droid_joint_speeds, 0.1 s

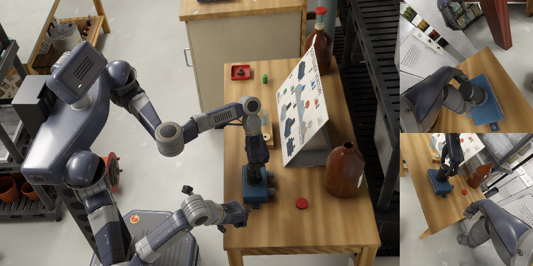R joints 58 67 -61 99 75 -84 -10, 505 -224 182, 0 -1 -100, 75 66 0, 49, tips 15 14 124, 24 79 125, 6 79 125, -10 40 66, -22 39 60. L joints -42 86 90 72 -50 -98 -104, 556 45 122, 1 0 -100, -23 97 0, 42, tips 15 -17 124, 24 -75 125, 6 -74 125, -10 -42 56, -22 -42 51. Torso joints 499. Base. Camera 666 -978 1462, -18 65 -74, 98 13 -13

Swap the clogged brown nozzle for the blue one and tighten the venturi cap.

[0.00, 0.00, 0.00, 0.00, 0.00, 0.00, 0.00, 0.49, 0.000, 0.000, 0.000, 0.000, 0.000, 0.000, 0.000, 0.000, 0.000, 0.000, 0.000, 0.000, 0.000, 0.000, 0.000, 0.64, -0.01, -0.19, -1.41, -0.26, -0.70, -1.05, 0.71, 0.000, 0.000, 0.000, 0.000, 0.000, 0.000, 0.000, 0.000, 0.000, 0.000, 0.000, 0.000, 0.000, 0.000, 0.000, 0.000, 0.000, 0.000, 0.00]
